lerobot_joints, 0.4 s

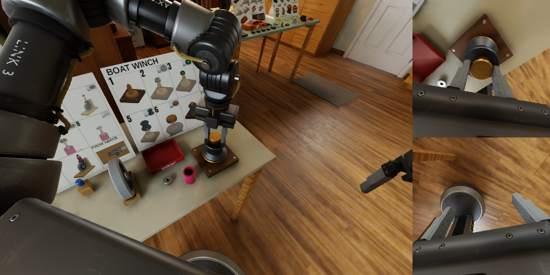R joints 127 52 -107 134 -84 25 170, 393 -325 939, 0 0 -100, 0 -100 0, 110. L joints 122 13 -116 111 -63 22 3, 475 107 895, 0 0 -100, -5 -100 0, 41. Torso joints 593. Base. Head 18 48. Camera 126 24 1287, 64 21 -74, 31 -95 0
{"right_j1.pos": 127.5, "right_j2.pos": 51.7, "right_j3.pos": -107.1, "right_j4.pos": 133.6, "right_j5.pos": -83.7, "right_j6.pos": 25.3, "right_j7.pos": 169.9, "right_grip.pos": 100, "left_j1.pos": 121.6, "left_j2.pos": 13.5, "left_j3.pos": -115.8, "left_j4.pos": 110.9, "left_j5.pos": -62.8, "left_j6.pos": 22.3, "left_j7.pos": 2.8, "left_grip.pos": 37, "t1.pos": 592.8, "forward.pos": 0.0, "left.pos": 0.0, "turn_left.pos": 0.0, "pan.pos": 18.0, "tilt.pos": 48.0}

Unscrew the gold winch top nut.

{"right_j1.pos": 127.5, "right_j2.pos": 51.7, "right_j3.pos": -107.1, "right_j4.pos": 133.8, "right_j5.pos": -83.7, "right_j6.pos": 25.2, "right_j7.pos": 170.1, "right_grip.pos": 100, "left_j1.pos": 118.7, "left_j2.pos": 14.9, "left_j3.pos": -110.9, "left_j4.pos": 110.7, "left_j5.pos": -67.8, "left_j6.pos": 21.1, "left_j7.pos": 56.5, "left_grip.pos": 28, "t1.pos": 593.3, "forward.pos": 0.0, "left.pos": 0.0, "turn_left.pos": 0.0, "pan.pos": 17.9, "tilt.pos": 48.0}
